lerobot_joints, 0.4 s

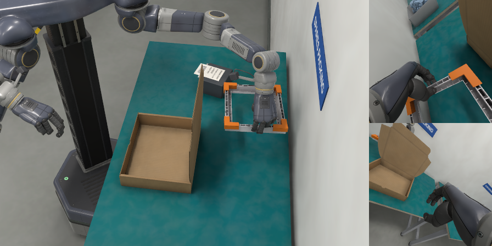R joints 68 49 -34 129 83 -102 -6, 374 -219 284, 20 17 -97, 74 62 26, 27, tips 15 26 124, 23 67 125, 6 68 125, -10 40 66, -21 39 60. L joints 53 84 -77 51 94 -72 -35, 610 401 177, -12 7 -99, -85 50 14, 6, tips 15 -33 125, 25 -53 125, 7 -55 125, -10 -43 56, -22 -42 51. Torso joints 553. Base. Camera 1364 -332 1295, -59 35 -73, 51 86 0
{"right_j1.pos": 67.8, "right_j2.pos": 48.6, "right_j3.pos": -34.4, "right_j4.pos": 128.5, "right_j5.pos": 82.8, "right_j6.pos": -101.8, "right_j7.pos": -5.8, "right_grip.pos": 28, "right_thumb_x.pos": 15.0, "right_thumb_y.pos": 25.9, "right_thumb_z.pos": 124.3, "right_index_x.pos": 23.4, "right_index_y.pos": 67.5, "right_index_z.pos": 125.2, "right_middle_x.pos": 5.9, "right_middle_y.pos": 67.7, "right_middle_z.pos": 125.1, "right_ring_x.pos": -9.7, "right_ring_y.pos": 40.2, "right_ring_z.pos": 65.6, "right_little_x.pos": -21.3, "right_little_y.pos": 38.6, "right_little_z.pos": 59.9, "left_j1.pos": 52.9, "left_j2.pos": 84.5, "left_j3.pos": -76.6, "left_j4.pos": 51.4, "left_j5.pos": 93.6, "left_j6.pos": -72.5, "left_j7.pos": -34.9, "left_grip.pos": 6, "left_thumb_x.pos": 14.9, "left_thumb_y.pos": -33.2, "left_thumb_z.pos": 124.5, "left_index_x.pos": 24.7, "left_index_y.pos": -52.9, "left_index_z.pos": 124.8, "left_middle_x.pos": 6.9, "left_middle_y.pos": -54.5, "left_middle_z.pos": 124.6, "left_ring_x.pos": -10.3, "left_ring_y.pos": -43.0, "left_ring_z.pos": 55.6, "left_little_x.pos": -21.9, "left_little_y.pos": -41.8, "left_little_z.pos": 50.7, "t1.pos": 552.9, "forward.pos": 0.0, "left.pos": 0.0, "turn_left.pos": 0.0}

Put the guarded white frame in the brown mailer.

{"right_j1.pos": 67.9, "right_j2.pos": 48.5, "right_j3.pos": -34.4, "right_j4.pos": 128.4, "right_j5.pos": 82.8, "right_j6.pos": -101.9, "right_j7.pos": -6.0, "right_grip.pos": 28, "right_thumb_x.pos": 15.0, "right_thumb_y.pos": 26.0, "right_thumb_z.pos": 124.3, "right_index_x.pos": 23.4, "right_index_y.pos": 67.5, "right_index_z.pos": 125.2, "right_middle_x.pos": 5.9, "right_middle_y.pos": 67.7, "right_middle_z.pos": 125.0, "right_ring_x.pos": -9.7, "right_ring_y.pos": 40.3, "right_ring_z.pos": 65.6, "right_little_x.pos": -20.9, "right_little_y.pos": 39.1, "right_little_z.pos": 59.5, "left_j1.pos": 52.6, "left_j2.pos": 84.7, "left_j3.pos": -76.8, "left_j4.pos": 51.1, "left_j5.pos": 93.5, "left_j6.pos": -72.8, "left_j7.pos": -34.7, "left_grip.pos": 0, "left_thumb_x.pos": 19.2, "left_thumb_y.pos": -64.4, "left_thumb_z.pos": 110.2, "left_index_x.pos": 20.5, "left_index_y.pos": -39.4, "left_index_z.pos": 118.9, "left_middle_x.pos": 5.6, "left_middle_y.pos": -44.1, "left_middle_z.pos": 120.1, "left_ring_x.pos": -10.4, "left_ring_y.pos": -43.3, "left_ring_z.pos": 55.1, "left_little_x.pos": -21.5, "left_little_y.pos": -41.8, "left_little_z.pos": 50.8, "t1.pos": 553.0, "forward.pos": 6.9, "left.pos": -32.3, "turn_left.pos": 6.3}
